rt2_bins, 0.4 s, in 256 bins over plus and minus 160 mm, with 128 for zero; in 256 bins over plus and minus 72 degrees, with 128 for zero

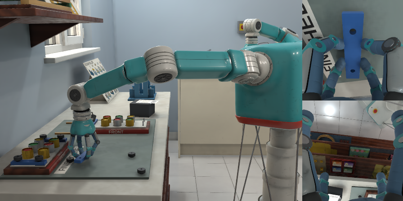R 281 -266 258, 0 0 -100, 0 100 0, 126, tips 0 -73 123, 72 0 123, 0 72 123, -72 0 123. L 422 688 43, 0 0 -100, -30 -96 0, 32, tips 0 23 122, 22 0 122, 0 -22 122, -23 0 122. Base. Camera -506 1372 457, 65 -73 -20, -75 -66 -2

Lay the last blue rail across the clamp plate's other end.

0 128 128 128 128 128 128 0 128 128 128 128 128 128 128 128 128 128 128 128 144 73 164 128 128 129 220 128 128 128 128 128 128 128 128 128 128 128 128 128 128 128
